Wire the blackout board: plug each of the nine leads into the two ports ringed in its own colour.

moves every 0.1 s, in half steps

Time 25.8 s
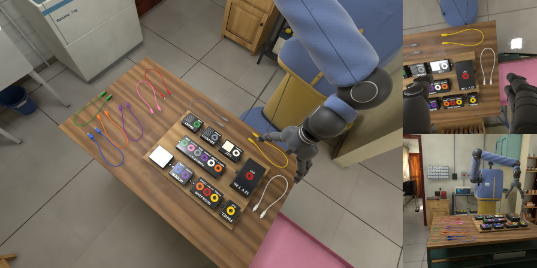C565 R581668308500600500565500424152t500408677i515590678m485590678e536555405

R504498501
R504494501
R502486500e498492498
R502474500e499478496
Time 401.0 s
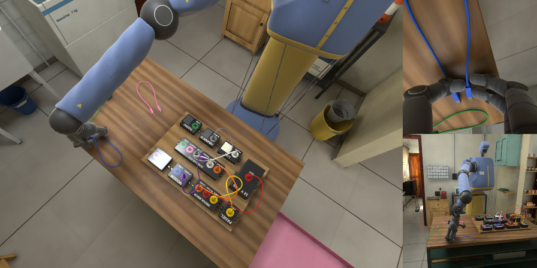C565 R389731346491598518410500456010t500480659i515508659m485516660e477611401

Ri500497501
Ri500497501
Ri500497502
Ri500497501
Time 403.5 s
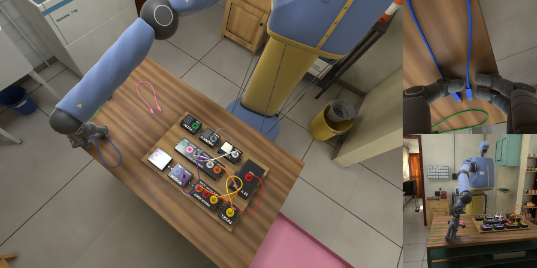C565 R390731347491598519410500456021t500477658i515518658m485522660e477611401

Ri500512502m500501500
R510498510t500501500i500509503
hold
Ri500505504
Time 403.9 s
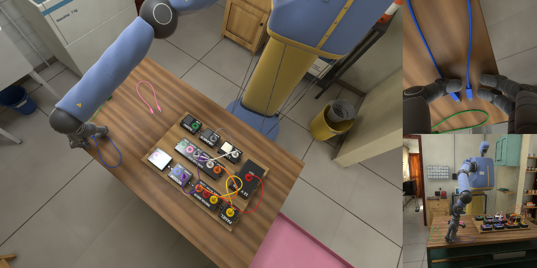C565 R390731347491598518410500456030t500474658i515528658m485525660e476610402

R508498510i500504504
Ri500503504
R508498510i500503504
R510496510i500502504
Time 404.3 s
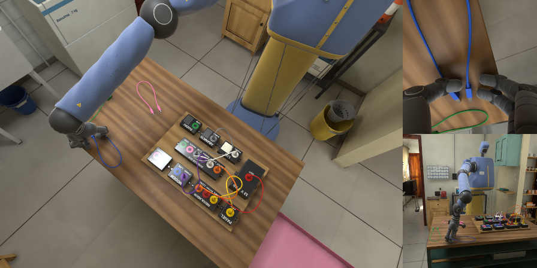C565 R390730346491598518410500456029t500474658i515527659m485524660e476611402

R510492512i500502504
R507488514
R504476521i500501502
R501462527i500499501
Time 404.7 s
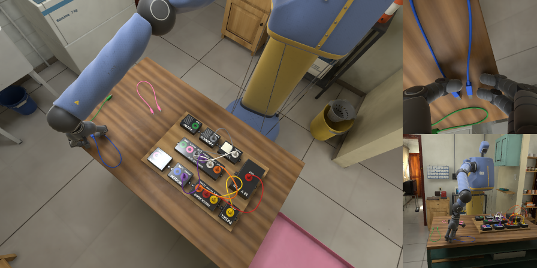C565 R389729347491598519410500456030t500474658i515528663m485524660e474607405

R495452536i500496498
R494454540500500500500i500496497
R493462535
R497474526
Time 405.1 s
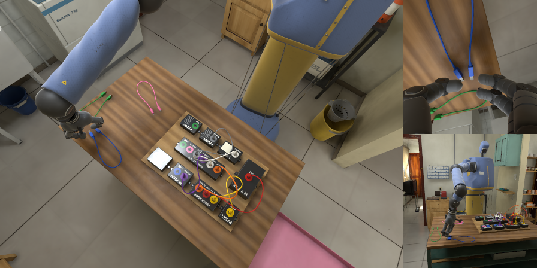C565 R387720353490598518410500455028t500474658i515525661m485524660e466597415

R501486515
hold
hold
hold
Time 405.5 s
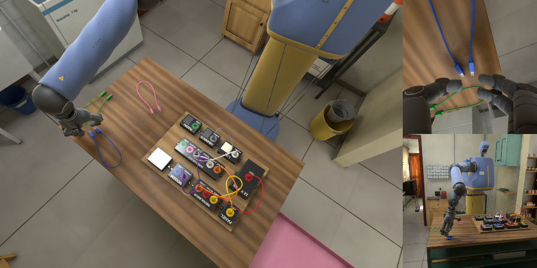C565 R386718355491598519410500455028t500474658i515525660m485524660e465596416

hold
hold
hold
R507494506
hold
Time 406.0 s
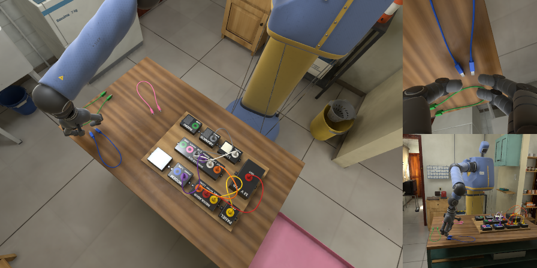C565 R386718355491598519410500455028t500474658i515525660m485524660e465596417

hold
hold
R509506498500498500500t500502500i500498500m500498500
R512516490500496500500t500504498i500496498m500496498
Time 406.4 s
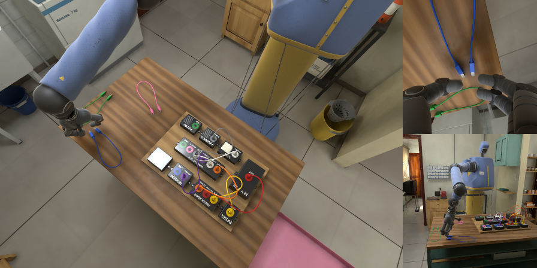C565 R387719355491598519411500455027t500474658i515524660m485524660e465596417

R516520481500492500500t500502500i500498500m500498500
R519520475500490502500t500506497i500495498m500495498
R519518479500492502500t500498501i500501501m500501501
R515518487500494500500t500498501
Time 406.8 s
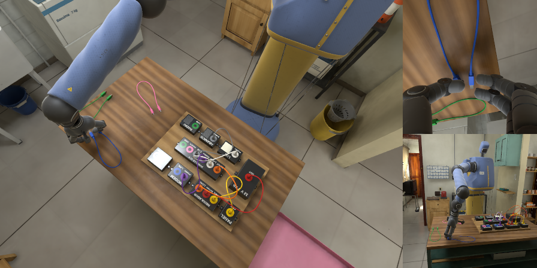C565 R389725349489598518414500449020t500478657i515521659m485521659e468600412

R509520496t500497502
R506520501
R505516503
R505510505
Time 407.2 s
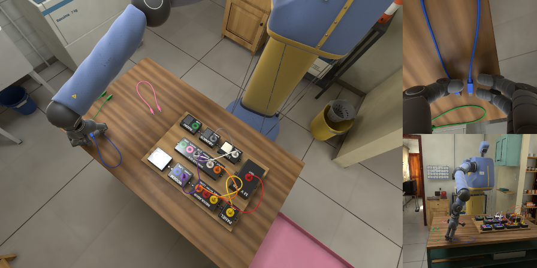C565 R390729348490598518414500449023t500477658i515523660m485522660e471605409

R507510507
R504508509
hold
hold
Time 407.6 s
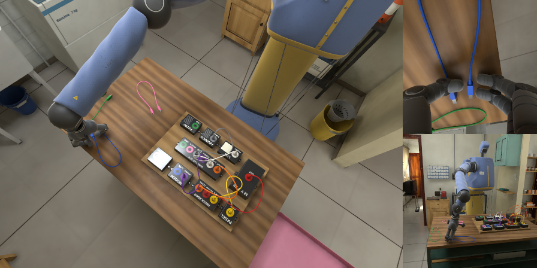C565 R389730348490598518414500449023t500476658i515522659m485522660e471607408

Rt500505500i500497501m500496500
Rt500506500i500496501m500495500
hold
Rt500504500i500496501m500495500
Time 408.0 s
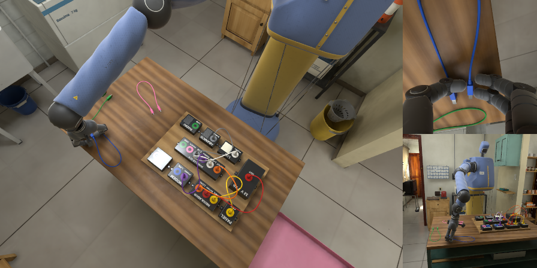C565 R389730349490598518414500449014t500482658i515518659m485518660e471607408

Ri500496501m500495500
Rt500503500i500496501
R507500506t500503500i500496501m500495500
Rt500498500i500496501m500501500
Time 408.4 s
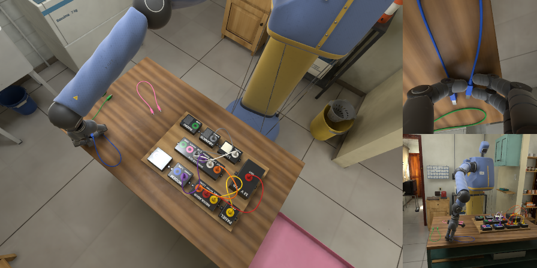C565 R389730348490598518414500449008t500484659i515514659m485514660e471607408

Ri500496501
Ri500496501
R509498508i500496501
R509498508i500496501
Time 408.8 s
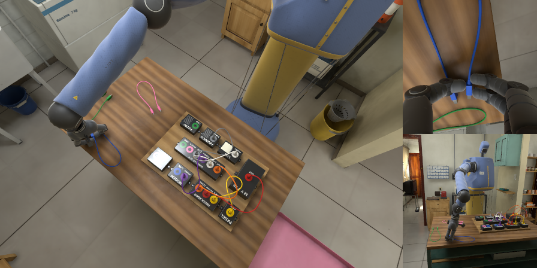C565 R389730348490598518414500449009t500481659i515509659m485516660e471607408

Ri500496501
R507500507i500496501
Rt500508496i500497498m500494497
Rt500515492i500492495m500489494
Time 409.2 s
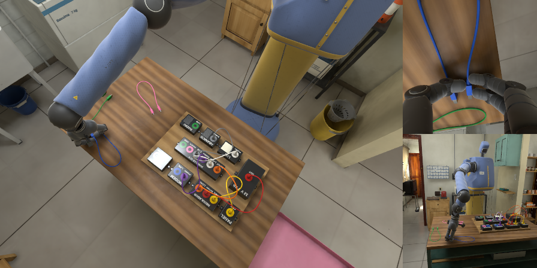C565 R389730348490598518414500449006t500483658i515507659m485515660e471607408

Rt500520488i500488492m500484492
hold
Rt500518489i500487493
hold
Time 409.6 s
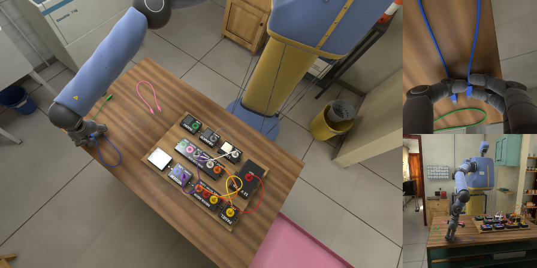C565 R389731349490598518414500449004t500484658i515507658m485513659e471607408

Rt500518489i500486493
hold
hold
R507482506
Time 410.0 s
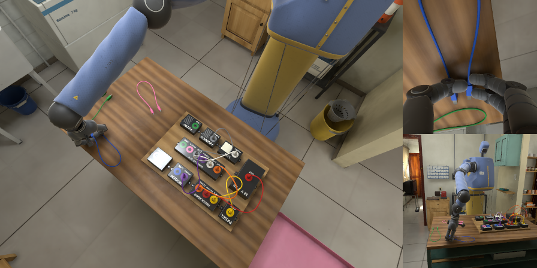C565 R389730349490598518414500449004t500484658i515507659m485514659e471607408

R509460506500498500500
R509420508496492499500t500517489
R510392512491484494500t500514492i500489494m500489495
R509378514487472495500e450410584
